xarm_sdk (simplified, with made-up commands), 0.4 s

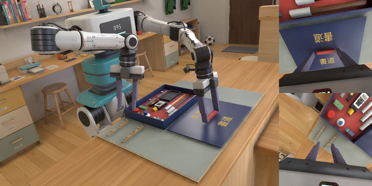R 360 -218 125, 0 -25 -97, 88 47 -12, 49. L 616 13 36, 15 0 -99, -1 100 0, 96. Base. Camera 1000 -792 554, -64 66 -41, 75 65 -14
right.set_servo_cartesian([359.8, -218.3, 124.6, -172.9, 12.3, 119.6])
right.set_gripper_position(324)
left.set_servo_cartesian([615.8, 13.2, 36.1, -179.9, 8.4, -179.6])
left.set_gripper_position(637)
base.move(0.0, 0.0, 0.0)

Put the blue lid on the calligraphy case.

left.set_servo_cartesian([615.6, 13.2, 29.6, -180.0, 8.4, -179.6])
base.move(0.0, -0.1, 0.0)
